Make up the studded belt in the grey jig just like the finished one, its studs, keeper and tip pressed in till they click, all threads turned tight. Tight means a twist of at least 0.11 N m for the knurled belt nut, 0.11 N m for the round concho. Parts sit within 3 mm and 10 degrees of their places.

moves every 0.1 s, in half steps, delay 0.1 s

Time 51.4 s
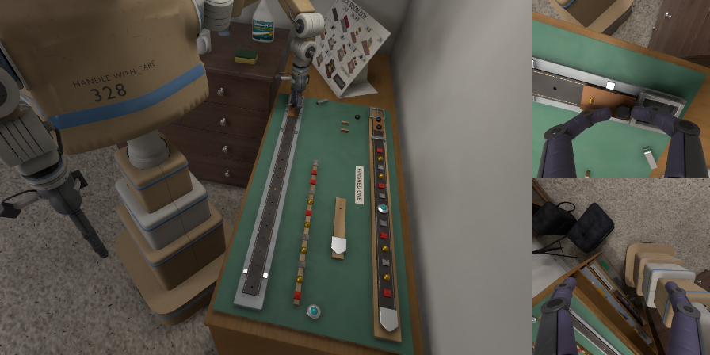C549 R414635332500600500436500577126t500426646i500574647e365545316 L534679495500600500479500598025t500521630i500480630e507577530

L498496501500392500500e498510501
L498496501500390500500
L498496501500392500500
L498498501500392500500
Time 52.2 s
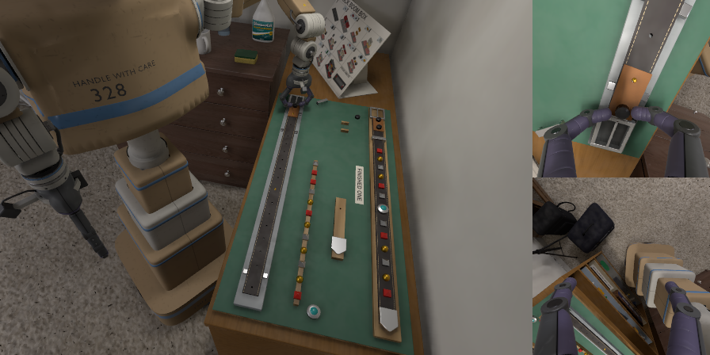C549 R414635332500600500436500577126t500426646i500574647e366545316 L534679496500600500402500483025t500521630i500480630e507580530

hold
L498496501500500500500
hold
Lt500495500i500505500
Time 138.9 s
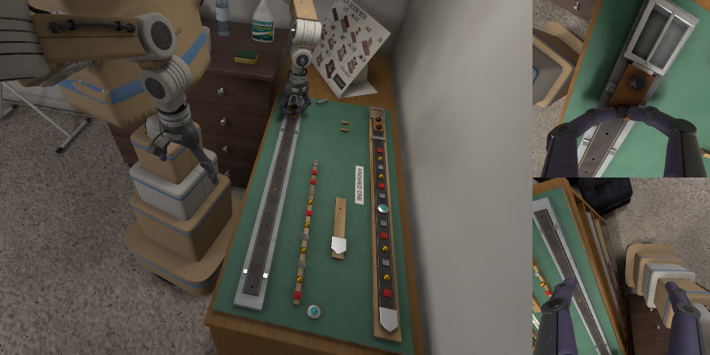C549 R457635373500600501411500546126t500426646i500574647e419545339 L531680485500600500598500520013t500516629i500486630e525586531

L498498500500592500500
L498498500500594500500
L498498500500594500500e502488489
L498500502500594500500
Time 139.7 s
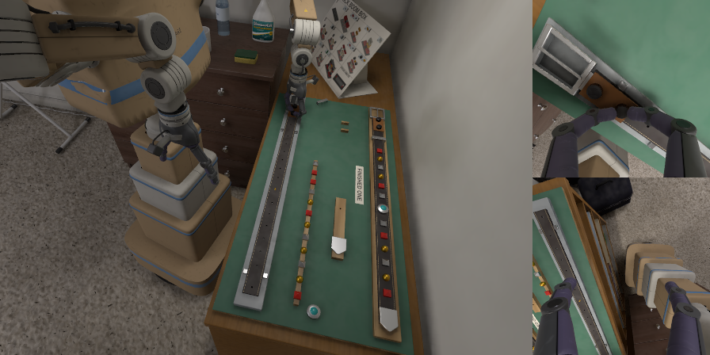C549 R457635373500600501411500546126t500426646i500574647e419545339 L532679485500600500548500413013t500516630i500486630e525581530

hold
L496500501500502500500t500486491i500522485
Lt500495497i500509496
Lt500501500i500499500
Lt500503500i500497500
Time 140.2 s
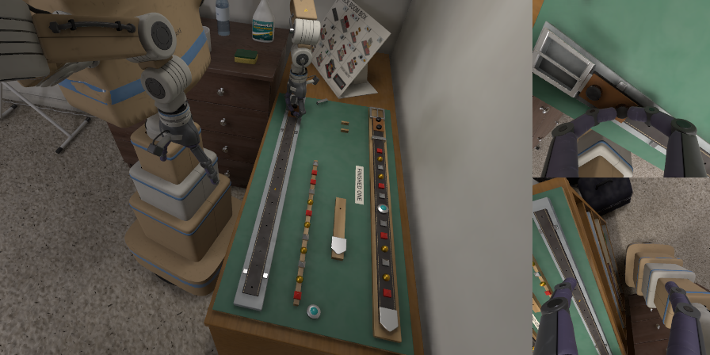C549 R457635373500600501411500546126t500426646i500574647e419545339 L532679485500600500547500412013t500516630i500487631e525581530

Lt500505500i500495500
Lt500508501i500491500
Li500493500
Lt500501500i500496500
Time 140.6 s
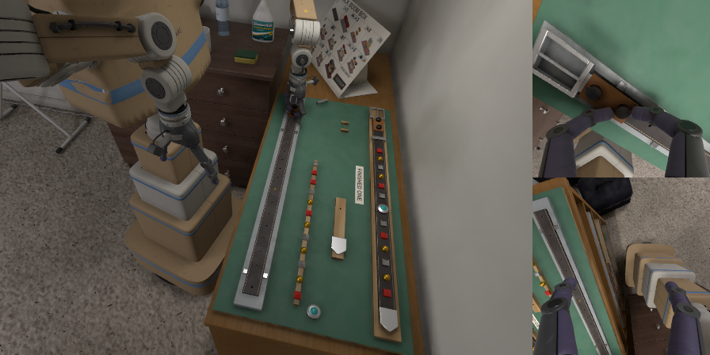C549 R457635373500600501411500546126t500426646i500574647e419545339 L531680485500600500546500411026t500523630i500480631e525581530

hold
Lt500498500
Li500501500
L498490500
L498482500
L498478500
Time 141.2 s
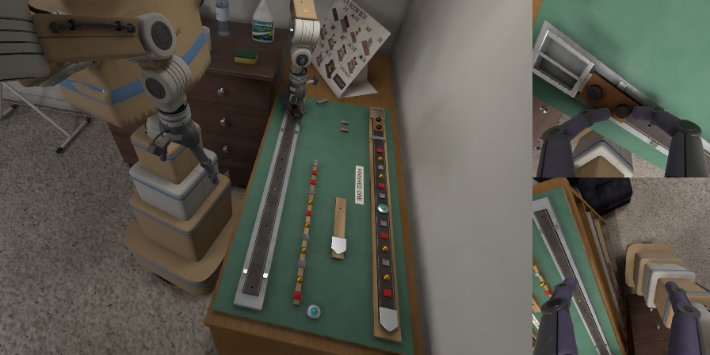C549 R457635373500600501411500546126t500426646i500574647e419545339 L531679485500600500546500411028t500522630i500478631e525581530

L498480500
L498486500
hold
hold
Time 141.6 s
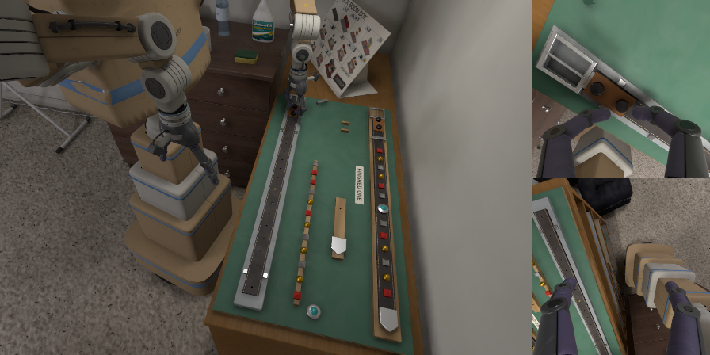C549 R457635373500600501411500546126t500426646i500574647e419545339 L531676485500600500547500411027t500522630i500479630e525579531

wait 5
L498492500
L498484500
L498482500
L498484502e499484496
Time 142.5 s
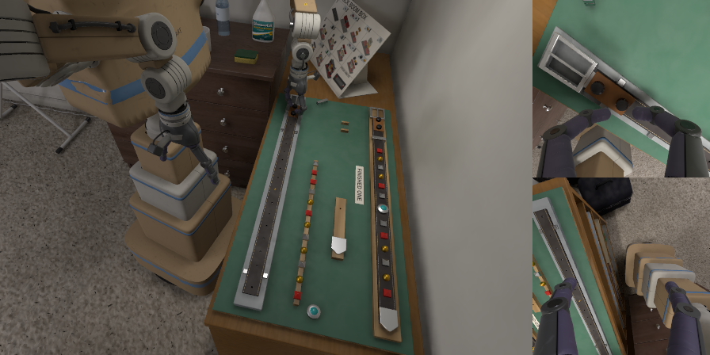C549 R457635373500600501411500546126t500426646i500574647e419545339 L531674485500600500546500411027t500522630i500479630e525578531

L498488500e502488498
L498494500
hold
hold
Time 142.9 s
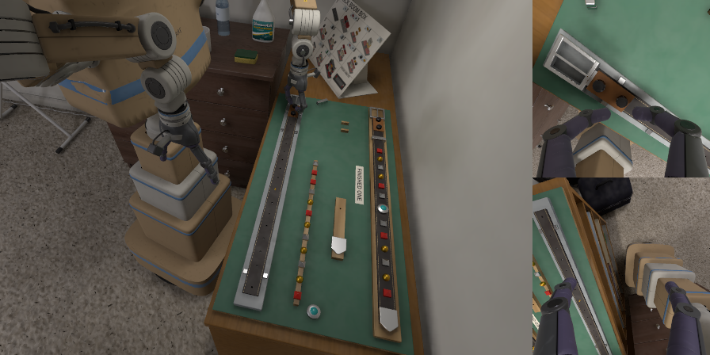C549 R457635373500600501411500546126t500426646i500574647e419545339 L531672485500600500547500411027t500522630i500479630e525576531

Li500499500
Lt500506506i500494506
Lt500522515i500478515
Lt500536516i500460516
Lt500540509i500456509
Lt500528502i500469502
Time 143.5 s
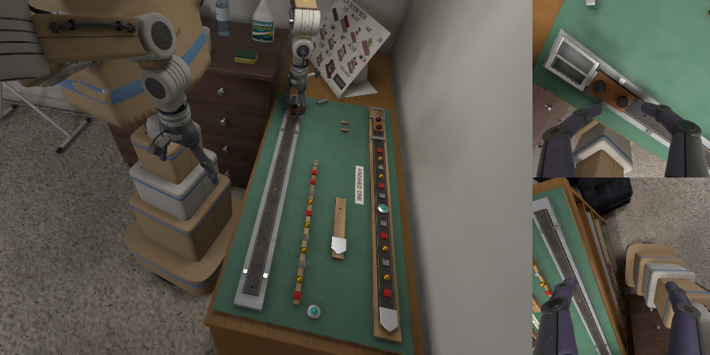C549 R457635373500600501411500546126t500426646i500574647e419545339 L531672485500600500547500411070t500544645i500457645e525576531

Lt500517498i500485498
hold
hold
L500496502500496500500t500495500i500506500
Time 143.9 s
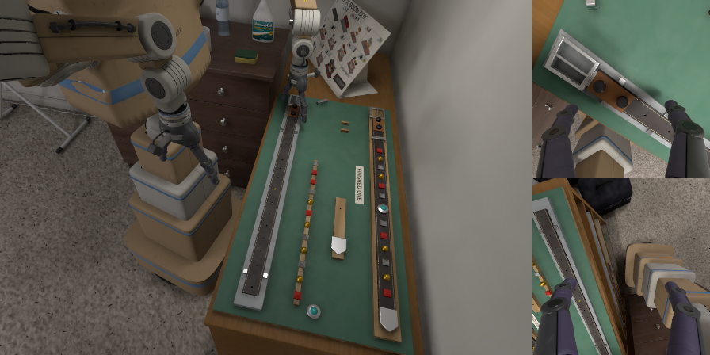C549 R457635373500600501411500546126t500426646i500574647e419545339 L531672485500600500547500411126t500573646i500427647e525576531

L505496505500486500500t500485500i500512500
L515496516500466500500t500487500i500512500
L529496527500444500500t500491500i500511500
L546496541500430500500t500495500i500511500
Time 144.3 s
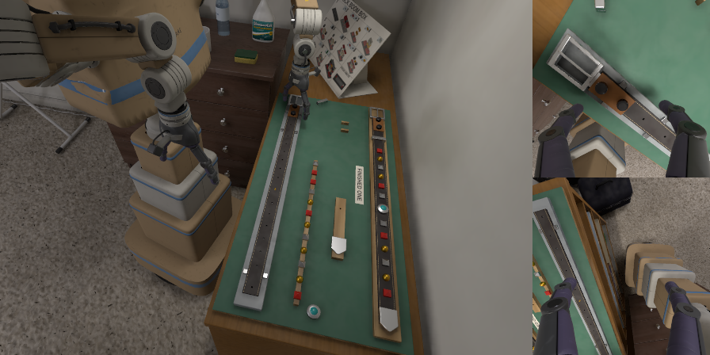C549 R457635373500600501411500546126t500426646i500574647e419545339 L533672486500600500558500418108t500562646i500437647e524577533

L558498553500420500500t500496500i500512500
L565498558500418498500t500495500i500511500
L569498561500418498500t500494500i500512500
L569498559502418500500t500492500i500512500
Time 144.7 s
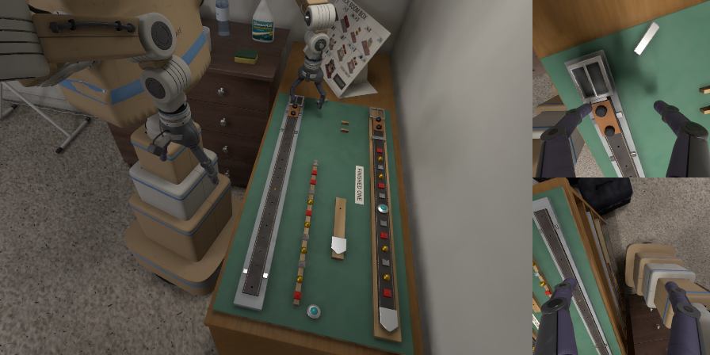C549 R457635373500600501411500546126t500426646i500574647e419545339 L546672497500600499593500463088t500555646i500451647e523579540

L565496558502418500500t500492500i500510500
L551496546500426498500t500492500i500505500
L538496534500432498500t500492500i500503500
L522496521502454498500t500492500
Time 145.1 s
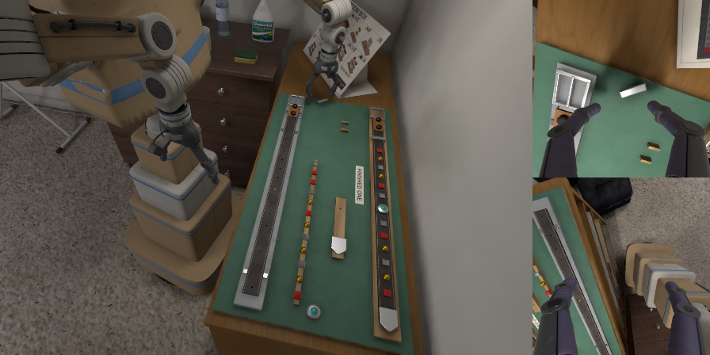C549 R457635373500600500411500546126t500426646i500574647e419545339 L560672509499600499597501524067t500546646i500462647e522581541

L510496509502476498500t500499500i500506499
Lt500489498i500521495
Lt500494499i500508499
Lt500499500i500494501
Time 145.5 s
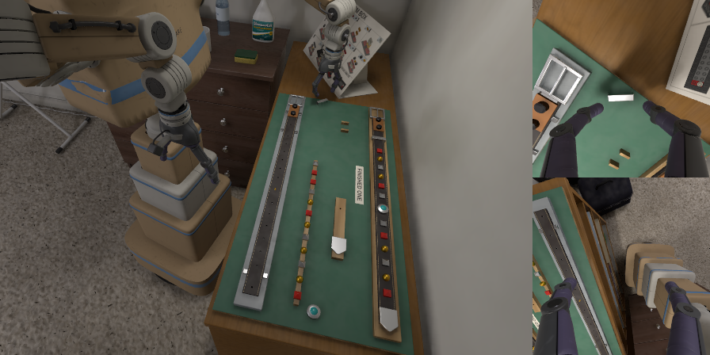C549 R457635373500600500411500546126t500426646i500574647e419545339 L564672512500600500589500546052t500539646i500470646e523582541

L496496501500500500500
hold
Lt500501500
Li500498500
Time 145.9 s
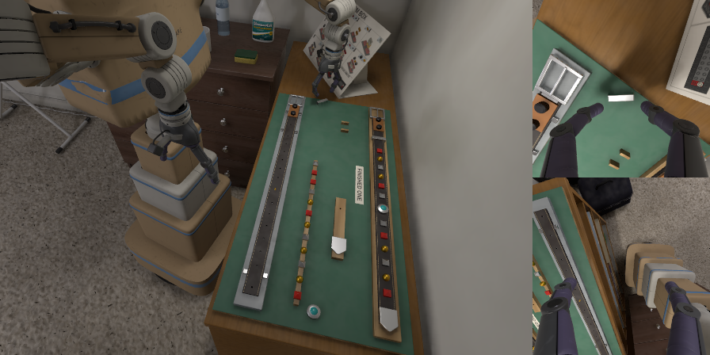C549 R457635373500600500411500546126t500426646i500574647e419545339 L564672512500600500589500546055t500537646i500465646e523582541

hold
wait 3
L496496499e505492491
Le503492491
L498496498
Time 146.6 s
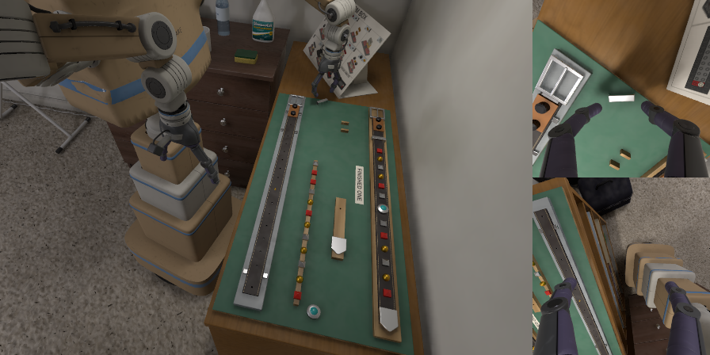C549 R457635373500600500411500546126t500426646i500574647e419545339 L564672512500600500589500546057t500537646i500464646e523581541

hold
hold
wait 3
L496516501
L496534501
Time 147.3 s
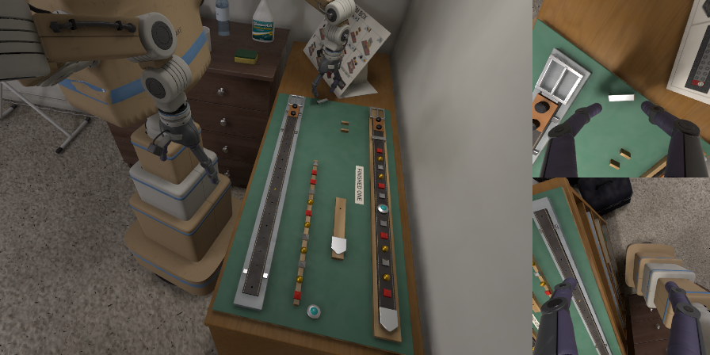C549 R457635373500600500411500546126t500426646i500574647e419545339 L564672512500600500589500546057t500537646i500464646e523581541

L498530498
L496518499
L496512499
L496510501
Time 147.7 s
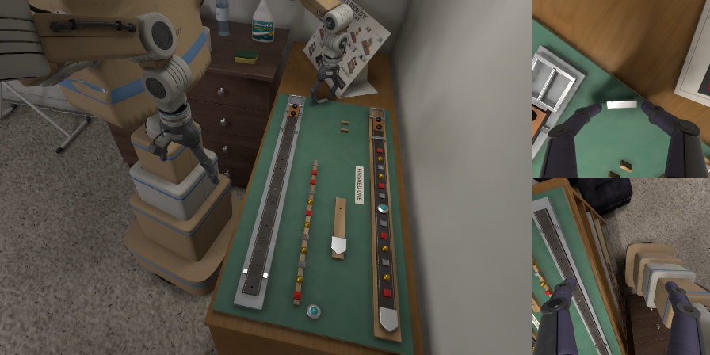C549 R457635373500600500411500546126t500426646i500574647e419545339 L563679512500600500589500546057t500537646i500464646e523584539

L498508500
L498508498
L498506498
hold
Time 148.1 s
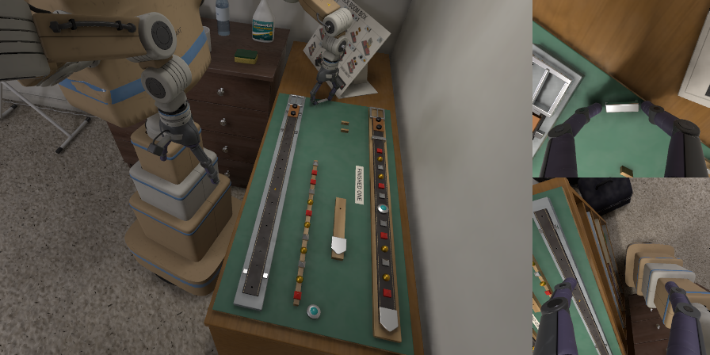C549 R457635373500600500411500546126t500426646i500574647e419545339 L563682512500600500589500546057t500537646i500464646e523586538

hold
hold
L496500501
hold
Li500500501
L498500500502500500500
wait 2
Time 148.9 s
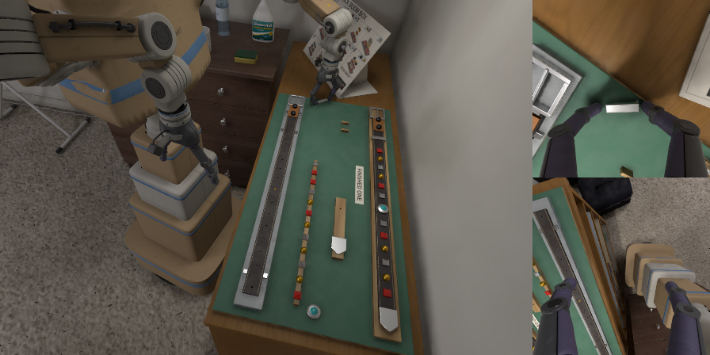C549 R457635373500600500411500546126t500426646i500574647e419545339 L563682512500600500589500546057t500537646i500464646e523586538

L496498501t500495500i500505500
hold
L498496502t500495500i500505500
Lt500495500
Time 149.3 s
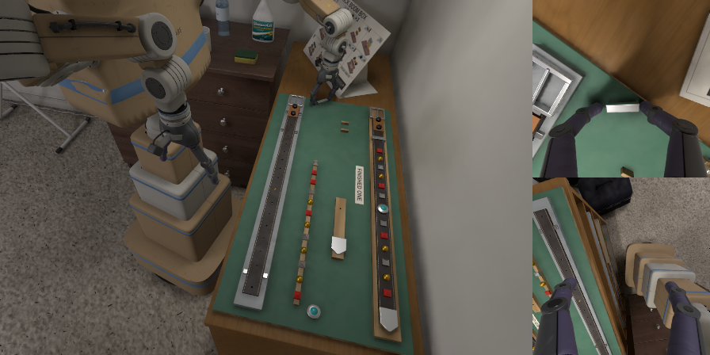C549 R457635373500600501411500546126t500426646i500574647e419545339 L563682512499600500589500546053t500534646i500465646e523586538

Lt500495500i500505500
Lt500500501i500501500
Lt500498499i500506499
Lt500494498i500511498
Lt500491498i500514497
Lt500491498
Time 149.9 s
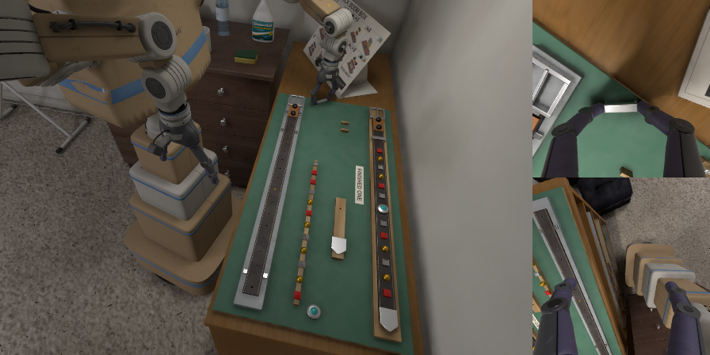C549 R457635373500600500411500546126t500426646i500574647e419545339 L563682512500600500589500546046t500531646i500468646e523586538

Lt500490498i500514497
L496490499
L496482499t500491498
L498472500
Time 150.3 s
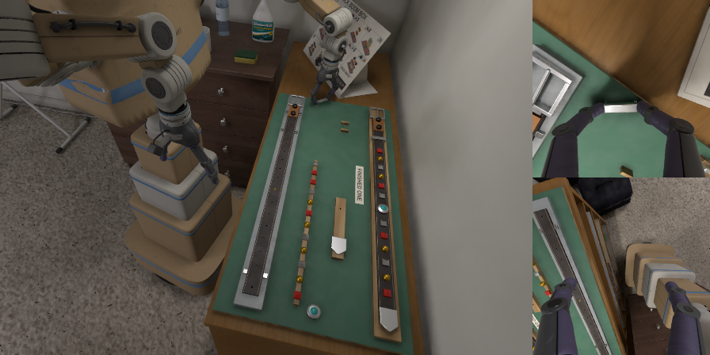C549 R457635373500600500411500546126t500426646i500574647e419545339 L563681512500600500589500546044t500530646i500469646e523586538

L498464500
L496462499
L496464499
L498476500
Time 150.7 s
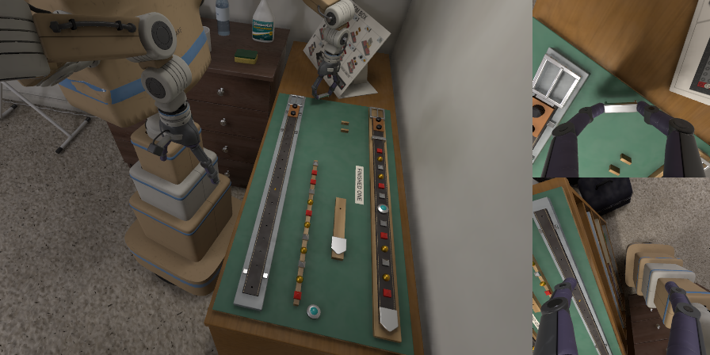C549 R457635373500600500411500546126t500426646i500574647e419545339 L563674512500600500589500546044t500530646i500469646e523582540

hold
hold
L496496499
hold
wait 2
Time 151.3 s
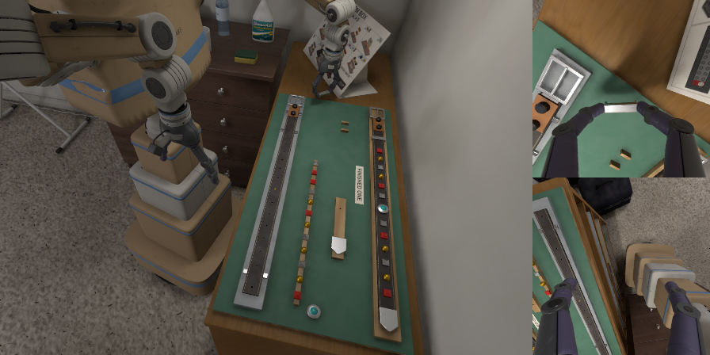C549 R457635373500600500411500546126t500426646i500574647e419545339 L563672512500600500589500546044t500530646i500469646e523581540

L495494497
L490492491500502500500
L478494479500508500500
L465496463500516500500
L450496446500524500500
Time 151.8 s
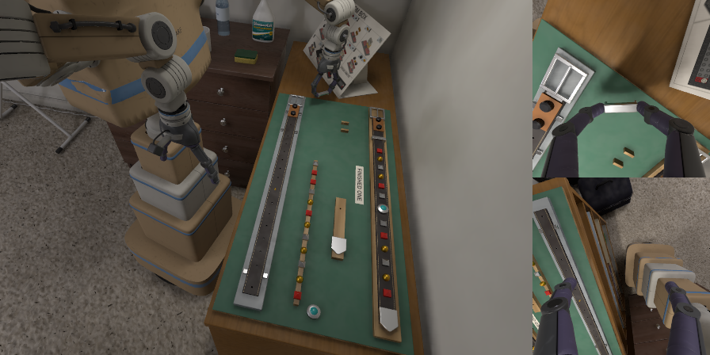C549 R457635373500600500411500546126t500426646i500574647e419545339 L562672510500600500590500544044t500530646i500469646e523581540

L440496431500530500500
L435496426500538500500e511494468
Re502502502 L434496422498542500500e509484456
L434496424498542502500e512486451
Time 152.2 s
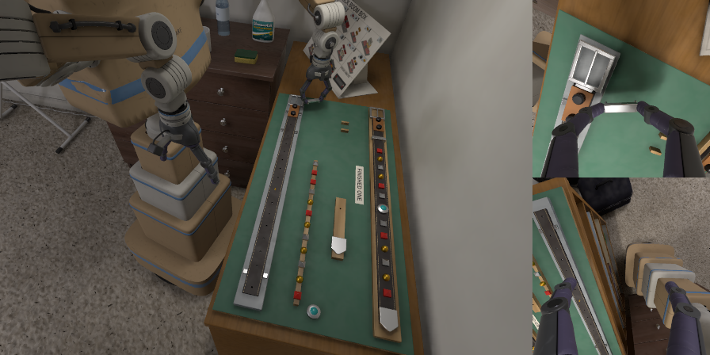C549 R457635373500600500411500546126t500426646i500574647e419545339 L550672496501600500598499522044t500530646i500469646e524580537

L433496426500542502500e509494444
L437498428500536500500e508500442
L442500433498530500500e505500444
L455508451498522500500e504508455
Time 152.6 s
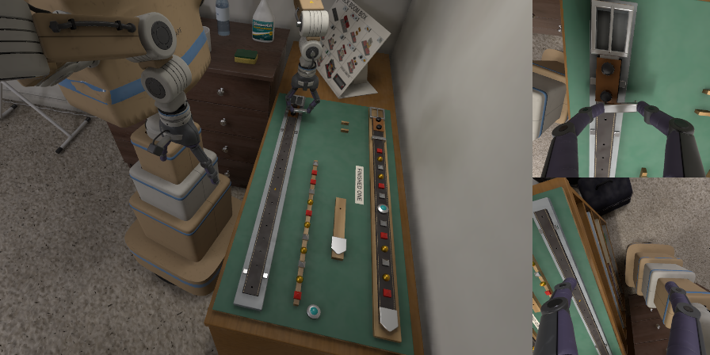C549 R457635373500600500411500546126t500426646i500574647e419545339 L536672480501600500600500492044t500530646i500469646e525578526

L470518469500514500500
L483522483
L493518495
L496510501
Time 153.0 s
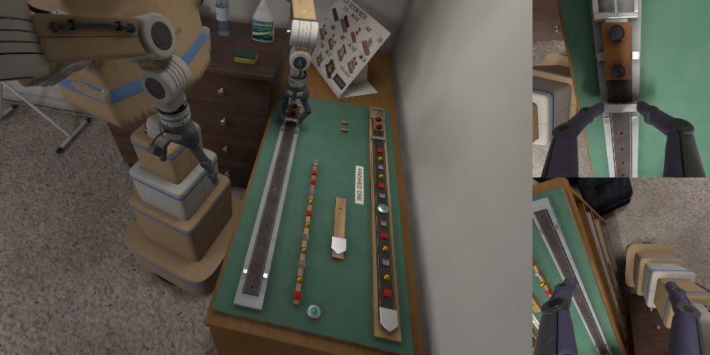C549 R457635373500600501411500546126t500426646i500574647e419544339 L529675471501600500598500480044t500530646i500469646e526580518

L498502502498500500500
hold
L498496500
hold
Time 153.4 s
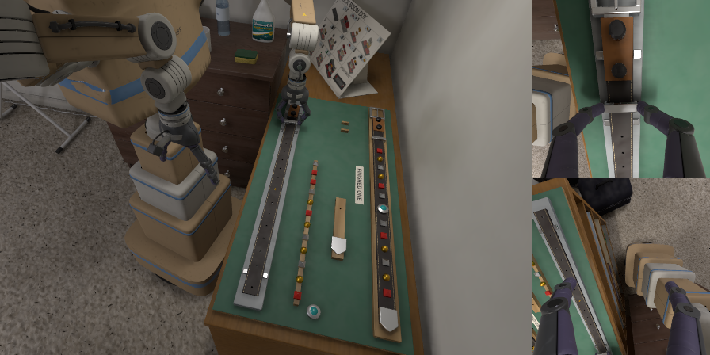C549 R457635373500600501411500546126t500426646i500574647e419544339 L529677471500600500598500480044t500530646i500469646e526581518

hold
hold
hold
hold
L498498502
hold
L498498502
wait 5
L498498500
L498498498502502500500
L498500498
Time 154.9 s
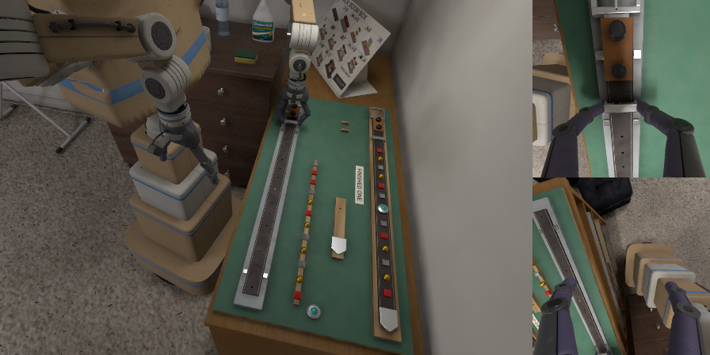C549 R457635373500600501411500546126t500426646i500574647e419544339 L529677471500600500598500480044t500530646i500469646e526581518

L498502500500500500500
L498504502
L498504502
hold
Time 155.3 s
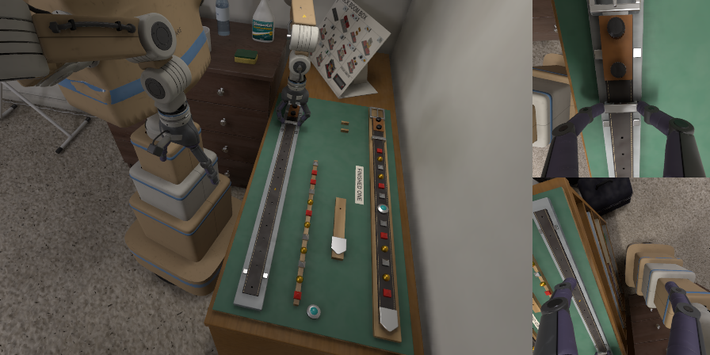C549 R457635373500600501411500546126t500426646i500574647e419544339 L529678471500600500598500479044t500530646i500469646e526582517

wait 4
Lt500495499i500507499
Lt500501500i500501500
Lt500502500i500498500
Lt500504500i500496500
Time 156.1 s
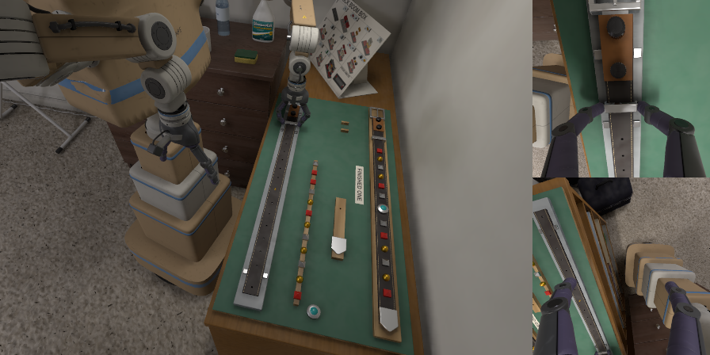C549 R457635373500600501411500546126t500426646i500574647e419544339 L529678471500600500598500479046t500531646i500468647e526582517

Lt500504500i500496500
Lt500504500
hold
hold
L496494501
